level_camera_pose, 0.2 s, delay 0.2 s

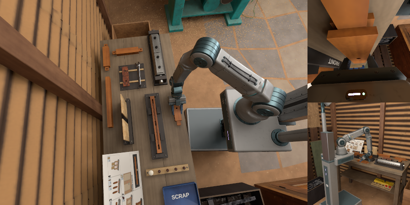R 155 1054 249, 9 70 -71, 99 1 13, 45. Base. Camera 1072, 0 96 29, 100 0 0
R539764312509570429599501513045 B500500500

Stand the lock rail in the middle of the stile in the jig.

R536751311508578438597508521035
